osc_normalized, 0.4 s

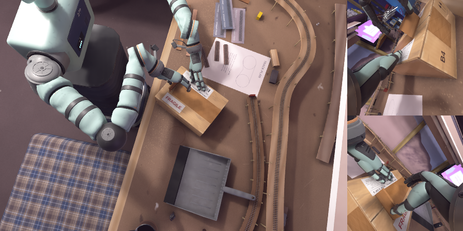R 495 -132 137, 31 -10 -94, 91 -24 33, 70, tips 12 -2 105, 18 81 105, 3 81 105. L 567 -44 52, 28 -18 -94, -31 91 -27, 25, tips 42 -88 63, 22 -121 80, 4 -129 86. Camera 521 -448 974, -3 22 -97, 99 16 0

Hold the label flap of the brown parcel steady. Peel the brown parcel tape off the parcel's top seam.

[-0.027, 0.036, -0.048, 0.000, 0.000, 0.000, -0.49, 0.005, 0.027, 0.000, 0.000, -0.045, -0.005, 0.000, -0.033, 0.000, 0.000, 0.000, 0.000, 0.000, 0.000, 0.000, 0.77, -0.014, -0.008, -0.006, 0.000, 0.002, 0.006, 0.000, 0.000, 0.000]
